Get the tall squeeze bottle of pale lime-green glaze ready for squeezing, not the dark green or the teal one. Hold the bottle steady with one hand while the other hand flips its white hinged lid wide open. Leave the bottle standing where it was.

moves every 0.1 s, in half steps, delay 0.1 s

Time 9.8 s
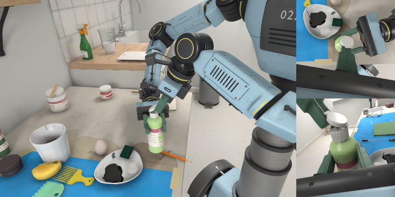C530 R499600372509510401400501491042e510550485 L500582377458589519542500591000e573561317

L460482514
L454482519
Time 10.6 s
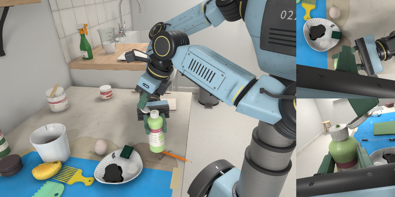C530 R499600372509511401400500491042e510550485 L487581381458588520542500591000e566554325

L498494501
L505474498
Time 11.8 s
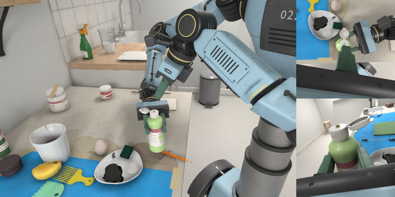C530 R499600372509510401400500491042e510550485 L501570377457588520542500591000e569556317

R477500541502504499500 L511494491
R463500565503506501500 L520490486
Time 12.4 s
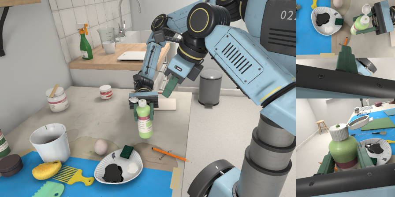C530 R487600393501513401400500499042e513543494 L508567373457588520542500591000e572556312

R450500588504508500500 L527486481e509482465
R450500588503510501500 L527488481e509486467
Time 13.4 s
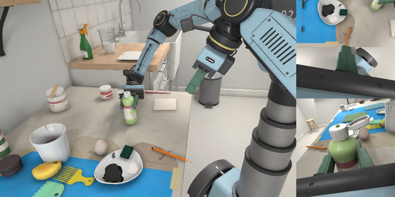C530 R471608422491517402400499509042e516540498 L522560363457588520542500591000e578550297

Le502496495
hold
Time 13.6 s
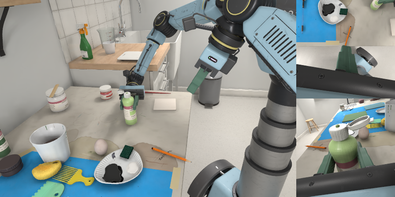C530 R471608422491517402400499509042e516540498 L522560363457588520542500591000e578549296

hold
R500500500500500500540
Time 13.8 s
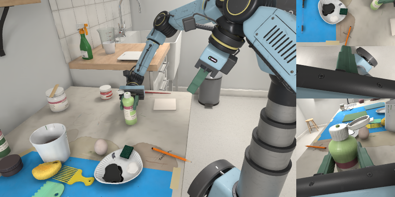C530 R471608422491517402400499509042e516540498 L522560363458588520542500591000e578549296

R500500500500500500540
R500500500500500500538
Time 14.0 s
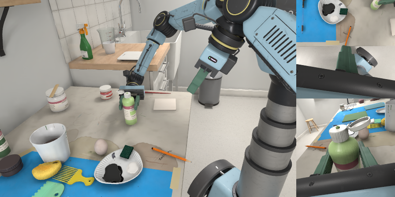C530 R471608422491517402400499509059e516540498 L522560363458588520542500591000e578549296

hold
hold
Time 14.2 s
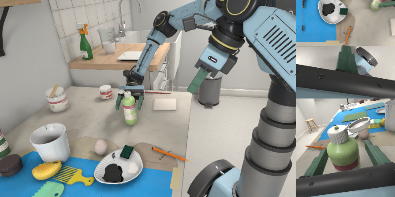C530 R471608422491517402400499509088e516540498 L522560363458588520542500591000e578549296

hold
hold
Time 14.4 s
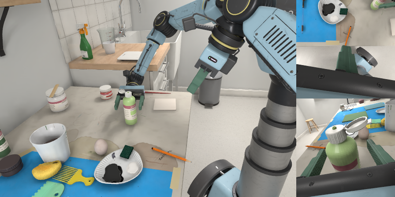C530 R471608422491517402400499509090e516540498 L522560363458588520542500591000e578549296

hold
hold
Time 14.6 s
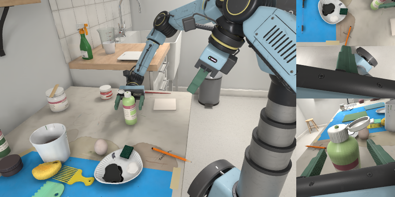C530 R471608422491517402400499509090e516540498 L522560363458588520542500591000e578549296

R501498513
R503496525
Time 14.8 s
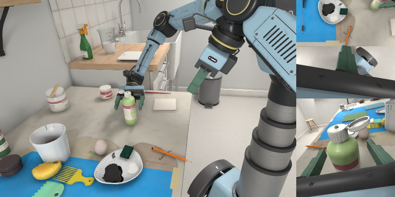C530 R471608422491517402400499509090e516540498 L522560363458588520542500591000e578549296

R504492542
R504488553
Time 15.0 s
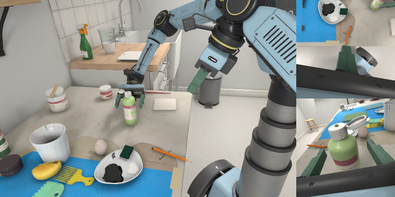C530 R471608425491517402400499509090e517540499 L522560363458588520542500591000e578549296

R505480559
R507470558
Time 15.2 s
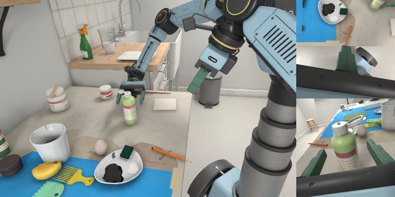C530 R472606432491517402400499509090e518538501 L522560363458588520542500591000e578549296

R506454552
R505442544
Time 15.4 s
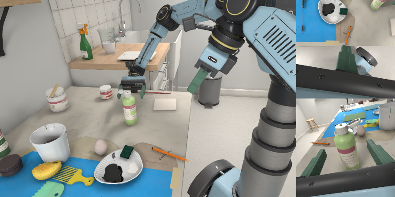C530 R472602438491517402400499509090e520534504 L522560363458588520542500591000e578549296

R502448534
R502462523
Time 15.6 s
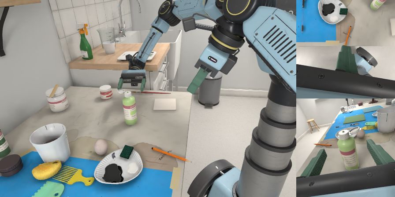C530 R473595443491517402400499509090e523529507 L522560363458588520542500591000e578549296

R500480511
hold
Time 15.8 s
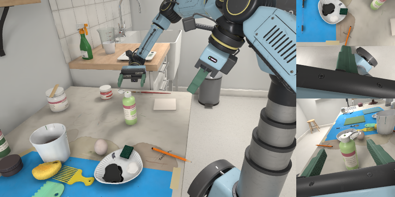C530 R473592445491517402400499509090e525526509 L522560363458588520542500591000e578549296

R500500500
hold
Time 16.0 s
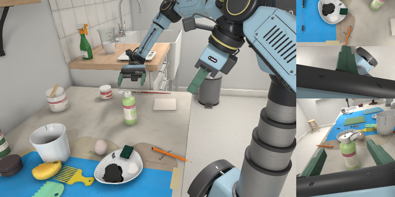C530 R473592445491517402400499509090e525525509 L522560363458588520542500591000e578549296

hold
hold
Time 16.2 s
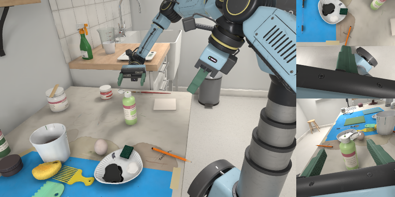C530 R473592445491517402400499509090e525525509 L522560363458588520542500591000e578549296

hold
hold
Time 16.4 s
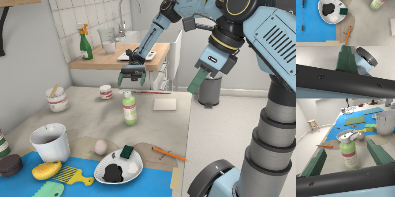C530 R473592445491517402400499509090e525525509 L522560363458588520542500591000e578549296

hold
hold
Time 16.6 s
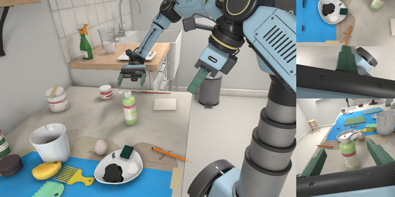C530 R473592445491517402400499509090e525525509 L522560363458588520542500591000e578549296

done
